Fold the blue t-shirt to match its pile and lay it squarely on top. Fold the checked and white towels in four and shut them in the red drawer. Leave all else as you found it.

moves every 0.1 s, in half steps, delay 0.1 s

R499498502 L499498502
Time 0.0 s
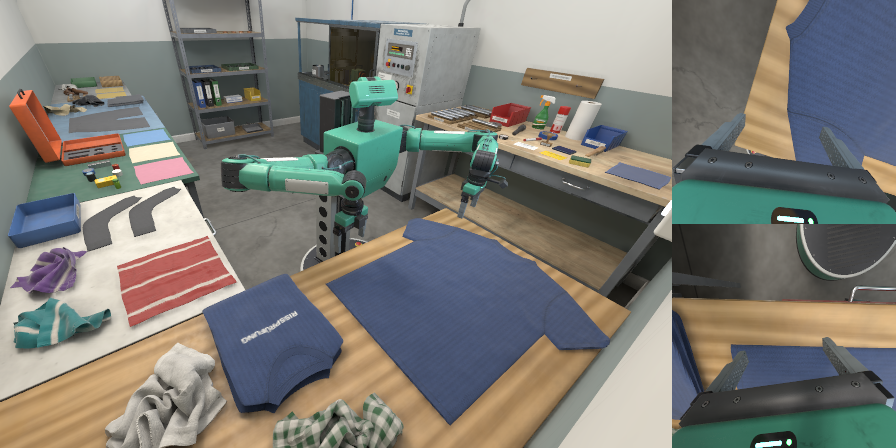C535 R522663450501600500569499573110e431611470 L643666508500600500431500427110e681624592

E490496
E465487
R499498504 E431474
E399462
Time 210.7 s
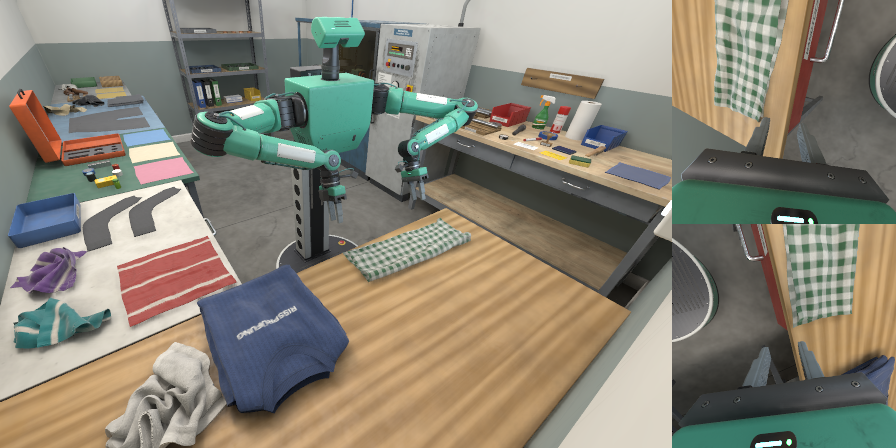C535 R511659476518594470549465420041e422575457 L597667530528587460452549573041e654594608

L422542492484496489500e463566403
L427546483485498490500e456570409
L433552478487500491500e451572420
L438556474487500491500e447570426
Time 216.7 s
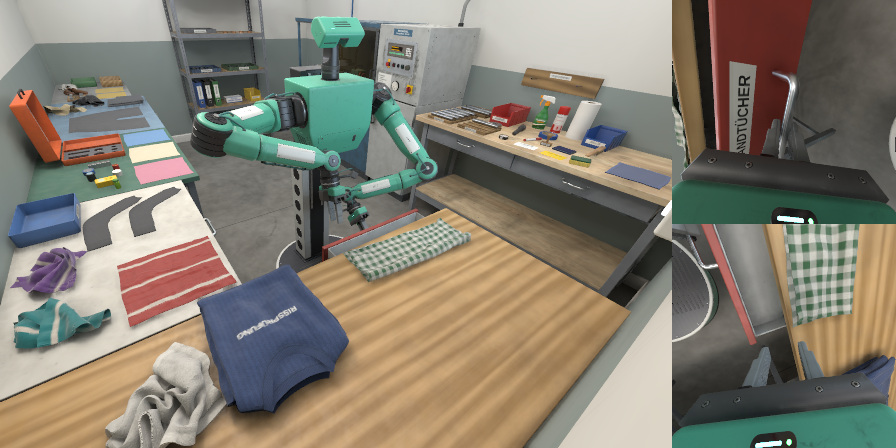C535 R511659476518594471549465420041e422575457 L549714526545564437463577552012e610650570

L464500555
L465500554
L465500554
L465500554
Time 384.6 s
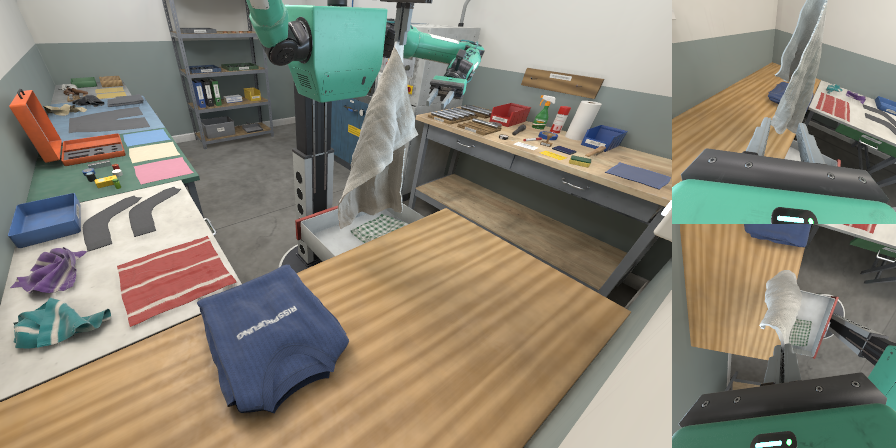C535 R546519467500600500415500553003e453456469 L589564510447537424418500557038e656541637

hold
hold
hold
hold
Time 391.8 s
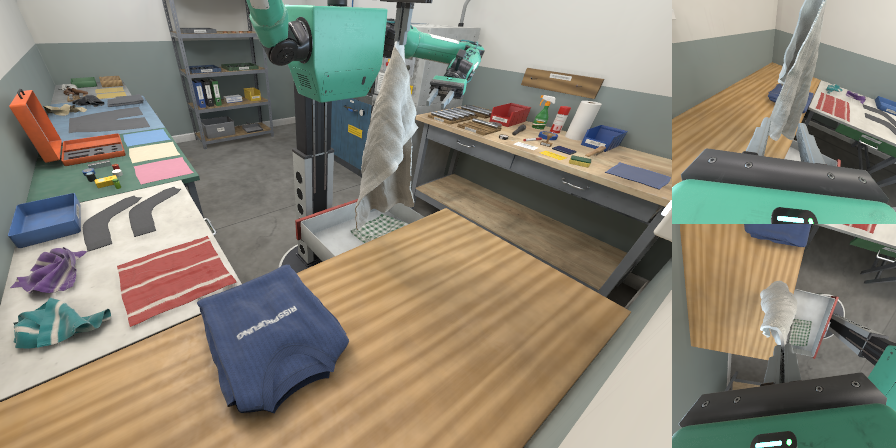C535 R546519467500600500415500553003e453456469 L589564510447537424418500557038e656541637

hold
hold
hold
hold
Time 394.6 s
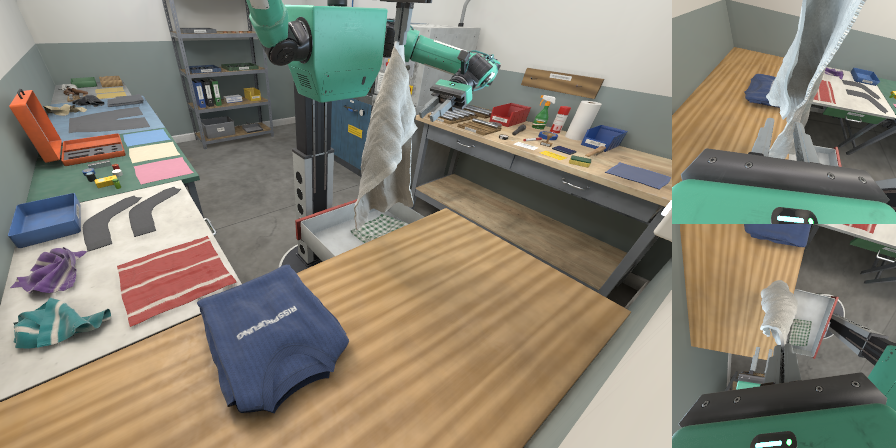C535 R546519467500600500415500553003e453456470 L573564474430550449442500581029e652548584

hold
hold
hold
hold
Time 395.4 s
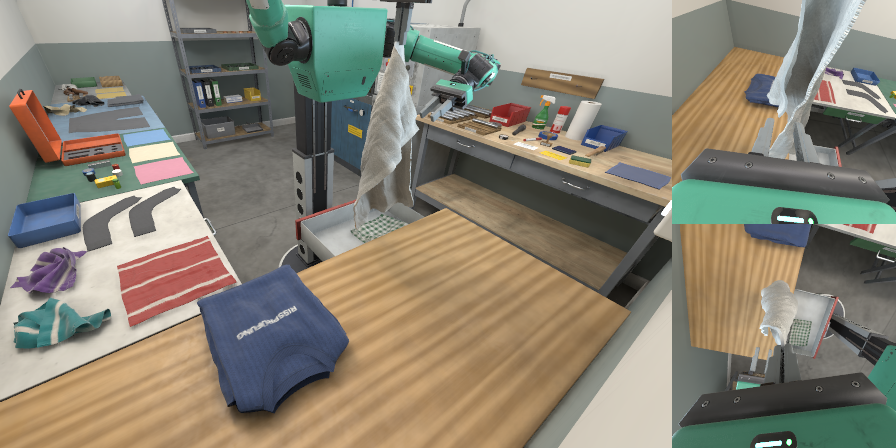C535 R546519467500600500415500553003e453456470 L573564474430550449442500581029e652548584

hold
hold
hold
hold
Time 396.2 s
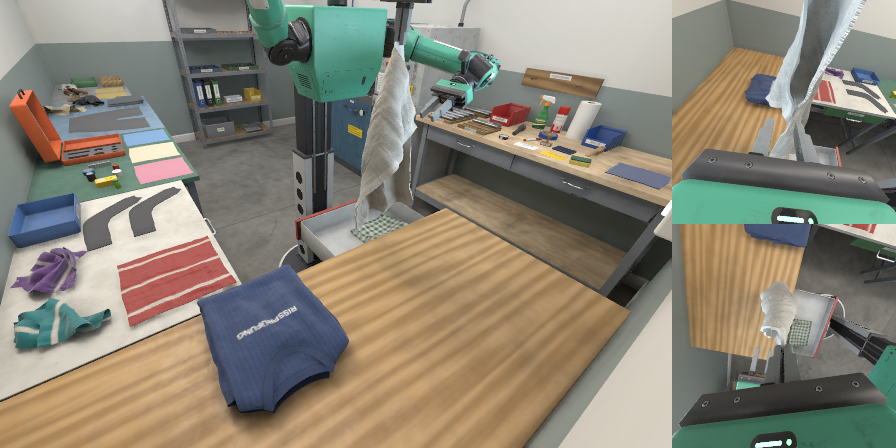C535 R546519467500600500415500553003e453456470 L573564474430550449442500581029e652548584

hold
hold
hold
hold
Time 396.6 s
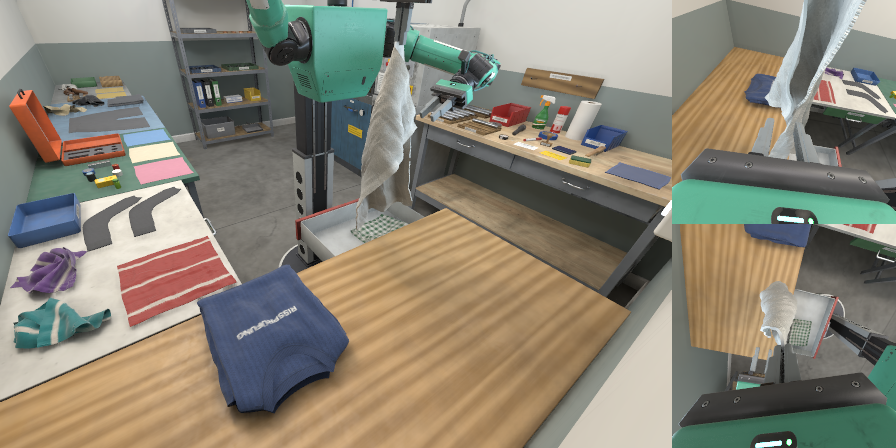C535 R546519467500600500415500553003e453456470 L573564474430550449442500581029e652548584

hold
L496502500
L493506496
L491510492
L487512490
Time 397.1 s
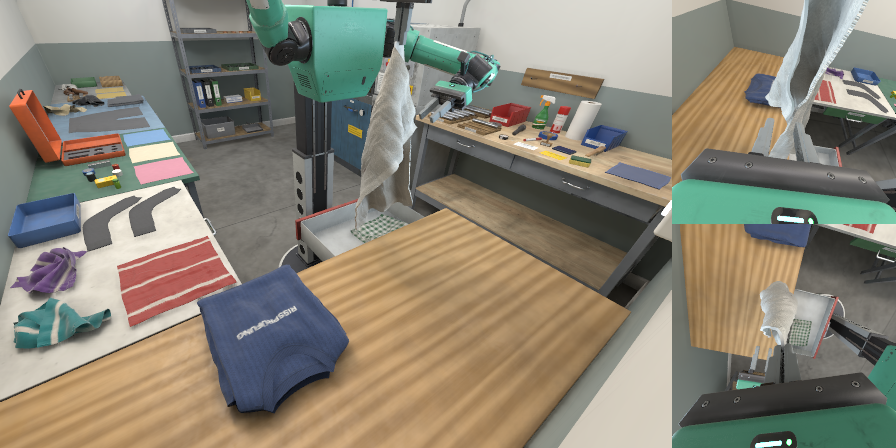C535 R546519467500600500415500553003e453456470 L573565473430550449442500581029e652548583

L487514490e492506482
L487516490e492506482
L485514489500502500500e492506482
L483512490
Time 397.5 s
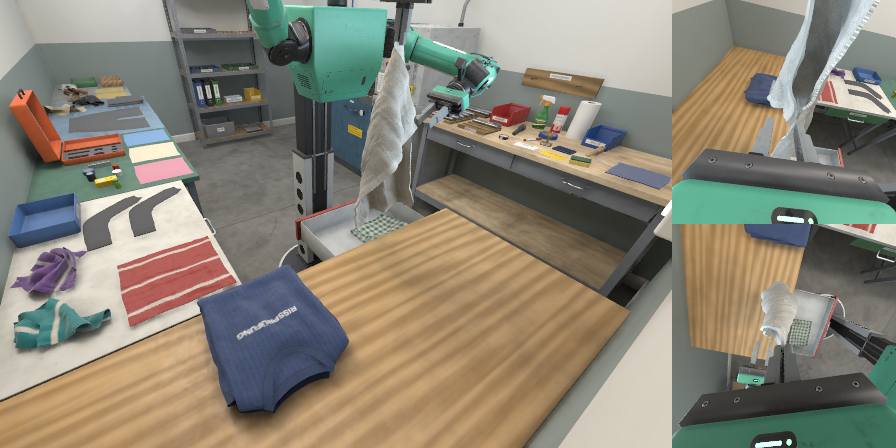C535 R545519467500600500415500553003e453456470 L570568470430550450442500581029e651550581

L483510490
L483510490
L483510490
L483510490
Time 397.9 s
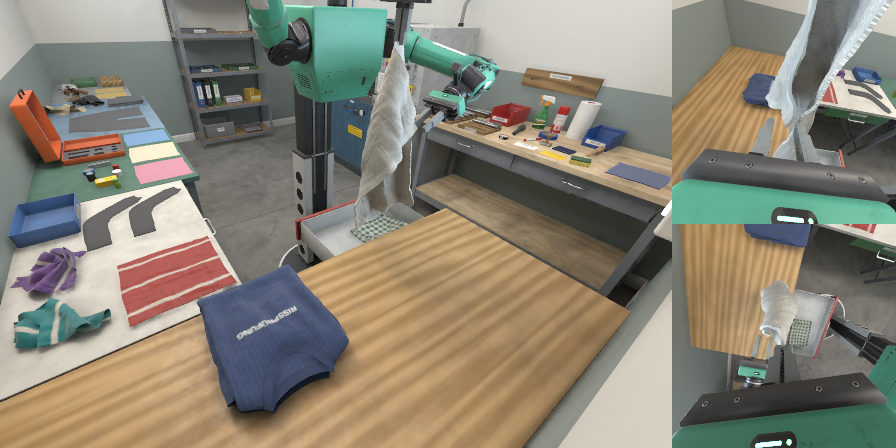C535 R545519467500600500415500553003e453456470 L567571468429550450442500582029e649551577

L481506489
L482500487
L484496484
L486494485
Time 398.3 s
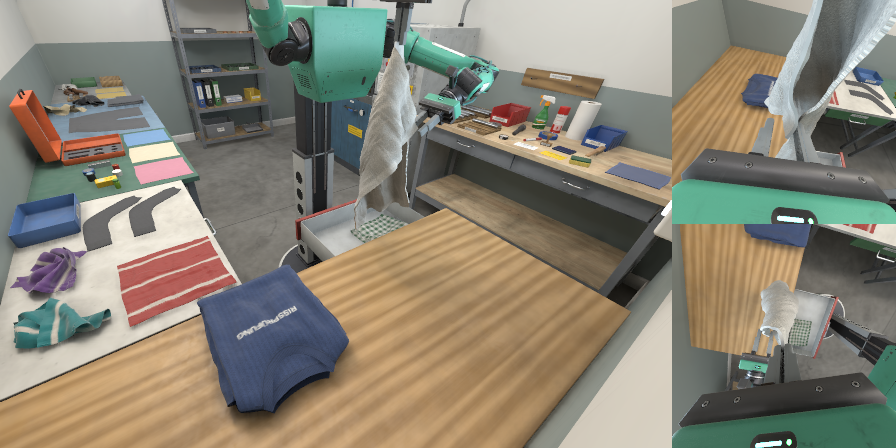C535 R545519467500600500415500553003e453456470 L564572465429550450442500582029e647552573

L486494488
L491494492
L495496497
hold
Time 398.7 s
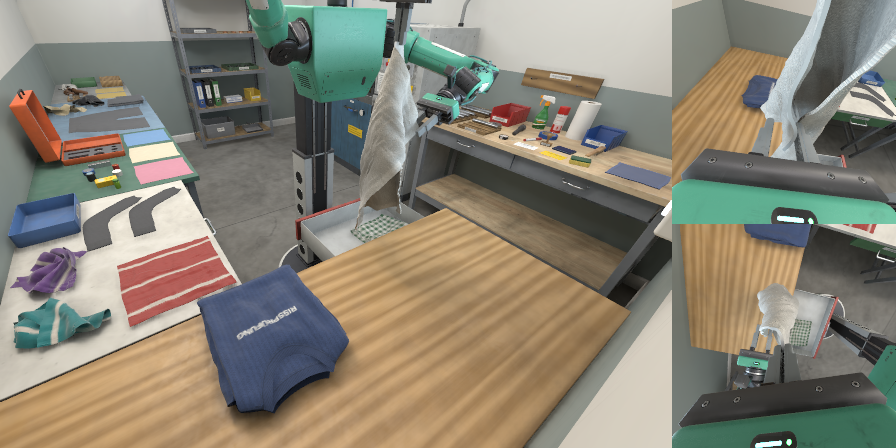C535 R545519467500600500415500553003e453456470 L561571462429550450442500582029e646551570

hold
hold
hold
hold
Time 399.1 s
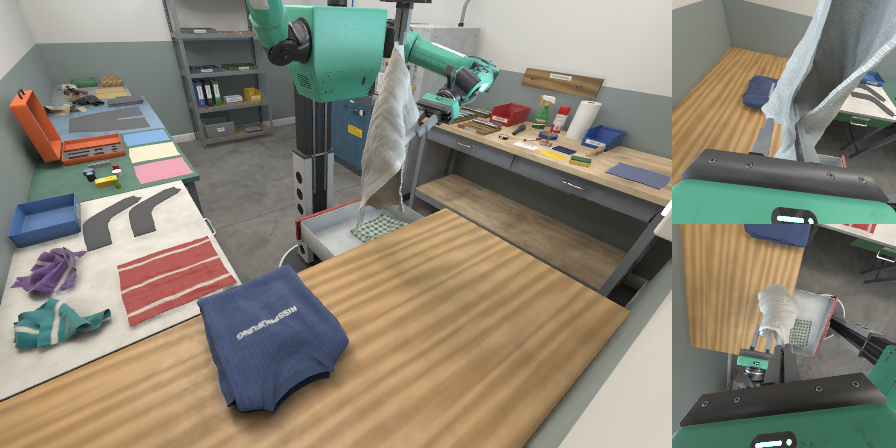C535 R545519467500600500415500553003e453456470 L561571462429550450442500582029e645551570

L500498504
hold
hold
hold
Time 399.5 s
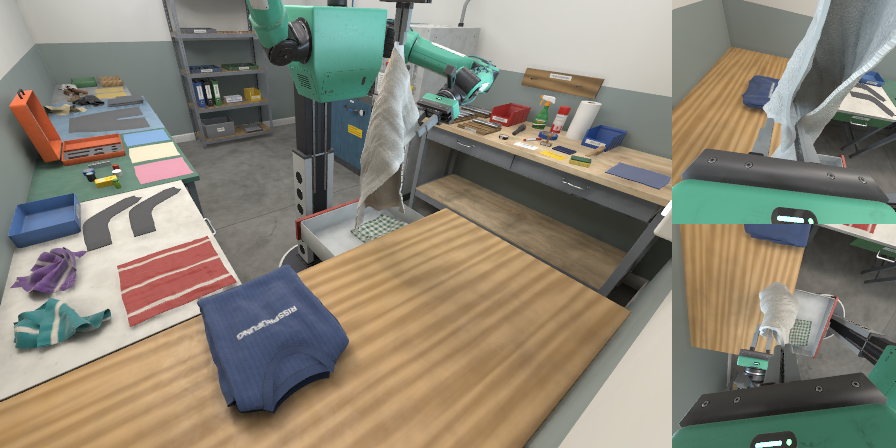C535 R545519467500600500415500553003e453456470 L562571462429550450442500582029e646551570

hold
hold
hold
hold
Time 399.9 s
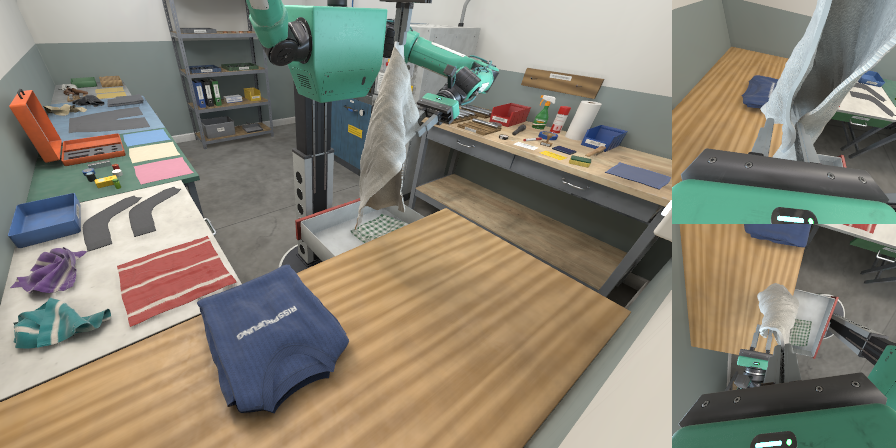C535 R545519467500600500415500553003e453456470 L562571462429550450442500582029e646551570

hold
hold
hold
hold
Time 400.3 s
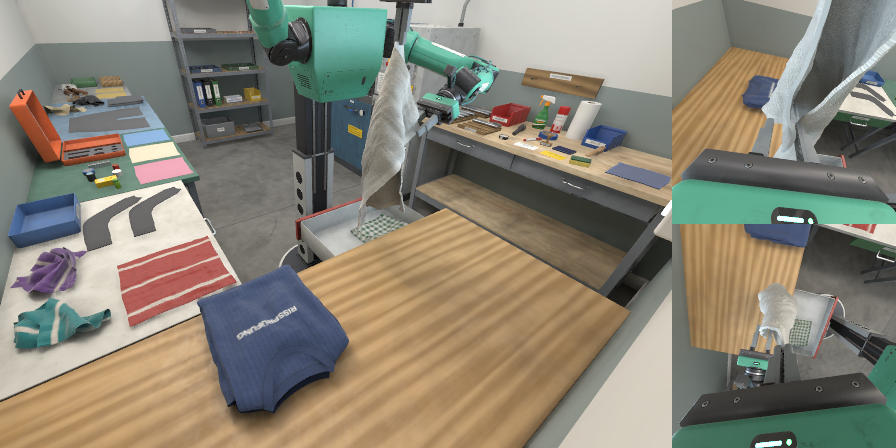C535 R545519467500600500415500553003e453456470 L562571462429550450442500582029e646551570

hold
hold
hold
hold
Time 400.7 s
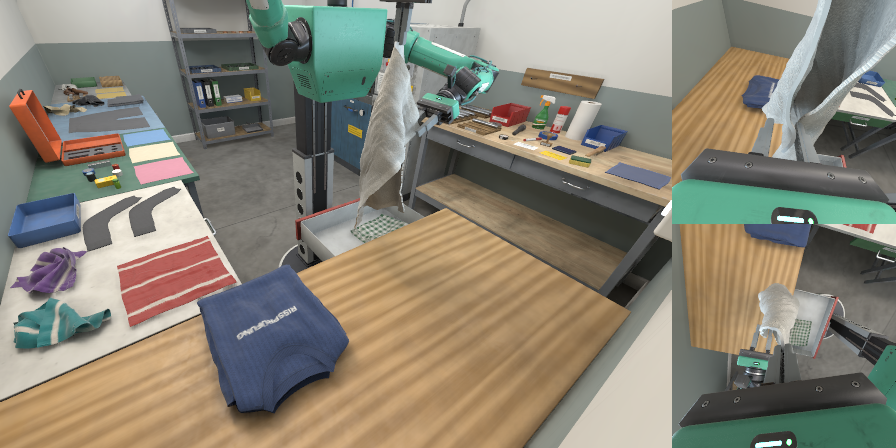C535 R545519467500600500415500553003e453456470 L562571462429550450442500582029e646551570

hold
hold
hold
hold
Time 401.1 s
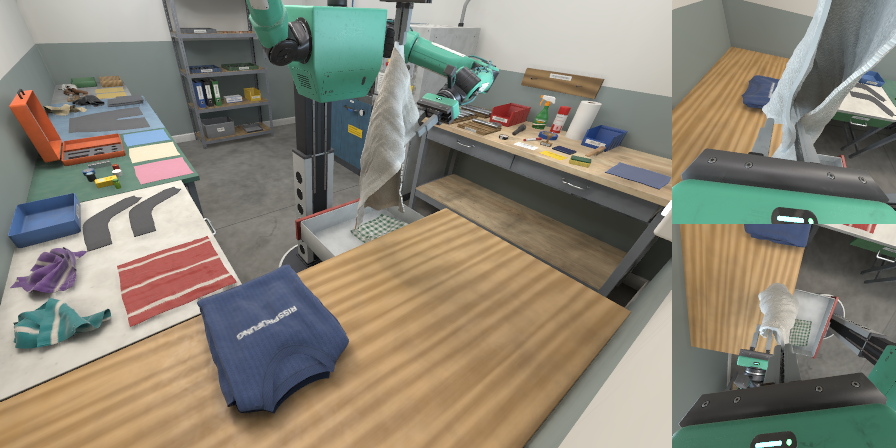C535 R545519467500600500415500553003e453456470 L562571462429550450442500582029e646551570

hold
hold
hold
hold
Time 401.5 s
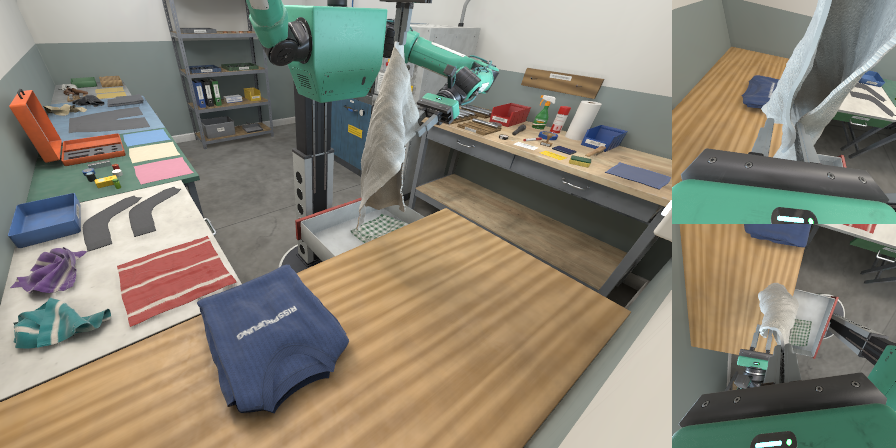C535 R545519467500600500415500553003e453456470 L562571462429550450442500582029e646551570

hold
hold
hold
hold
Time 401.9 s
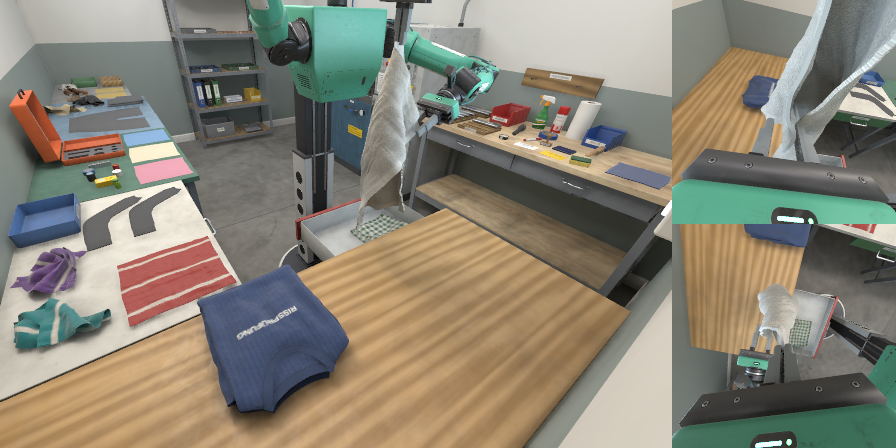C535 R545519467500600500415500553003e453456470 L562571462429550450442500582029e646551570

hold
hold
hold
hold
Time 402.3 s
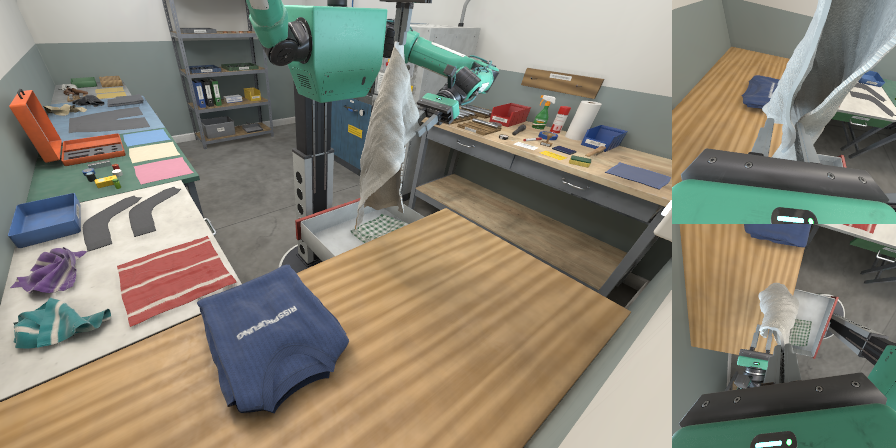C535 R545519467500600500415500553003e453456470 L562571462429550450442500582029e646551570

hold
hold
hold
hold
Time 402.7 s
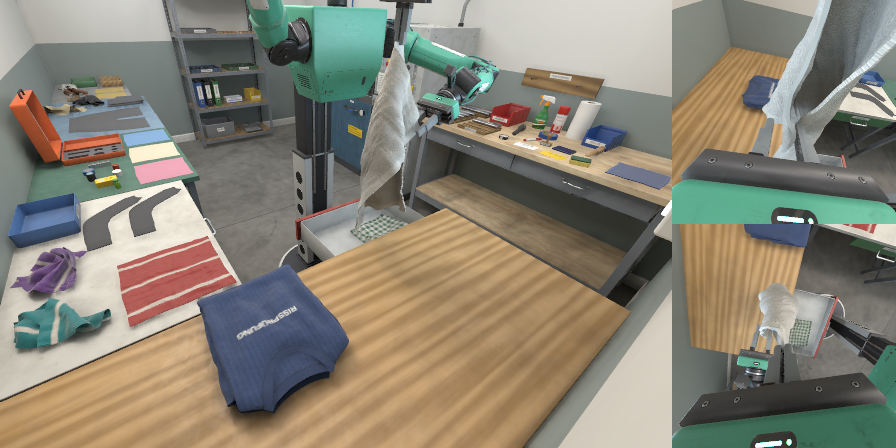C535 R545519467500600500415500553003e453456470 L562571462429550450442500582029e646551570

hold
hold
hold
hold
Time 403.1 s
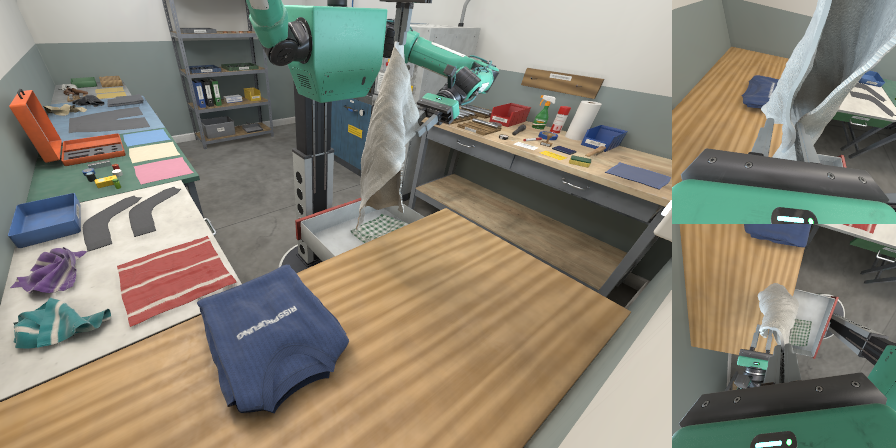C535 R545519467500600500415500553003e453456470 L562571462429550450442500582029e646551570

L500498500500500500492
L502498497
L503498495500500500492
L505498496
L503498499500500500494
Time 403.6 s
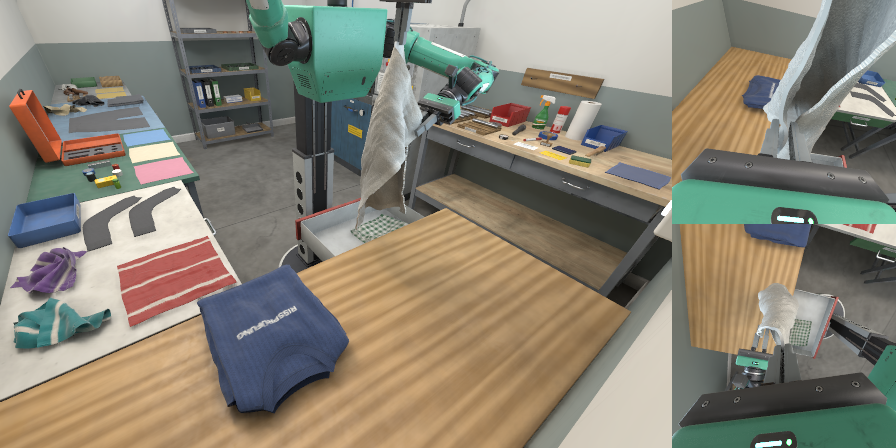C535 R545519467500600500415500553003e453456470 L562571461429550450442500582014e645552569

hold
L499498502500500500497
hold
hold
